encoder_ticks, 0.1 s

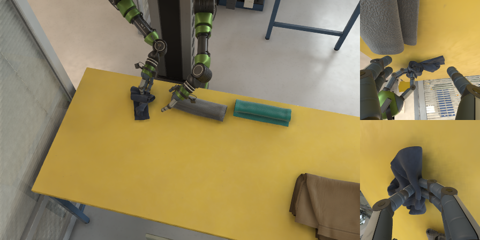R joints -56 -5 74 -78 -67 -74, 427 -13 832, 50 -15 -85, -82 25 -52, 6, tips 0 -17 146, 12 5 148, -12 7 147. L joints 11 -6 85 60 -51 146, 481 133 876, 4 -63 -78, 98 -12 14, 106, tips 0 62 145, 12 -61 147, -12 -61 147. Torso joints 778. Base. Camera 1323 444 2328, -45 -14 -88, -24 97 -3
1416,1993,2888,1160,1282,1206,6,0,-17,146,12,5,148,-12,7,147,2168,1980,3014,2727,1472,3711,106,0,62,145,12,-61,147,-12,-61,147,778,0,0,2048

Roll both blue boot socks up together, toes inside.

1407,1997,2887,1174,1262,1205,0,0,-4,142,12,-5,143,-12,-2,143,2168,1980,3014,2727,1472,3711,106,0,63,145,12,-61,147,-12,-61,147,778,0,0,2048
